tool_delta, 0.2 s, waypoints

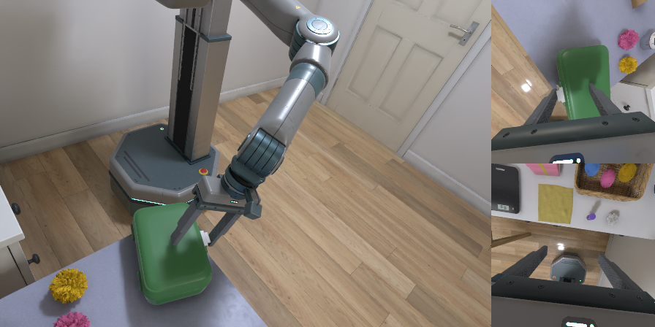R -652 266 808, 0 100 0, -67 0 74, 128. L 19 596 404, -35 93 -14, -87 -37 -33, 79. Camera 666, 15 65 74, 98 -22 0

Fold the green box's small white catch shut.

R502499501500500500500 L496495501506499500510
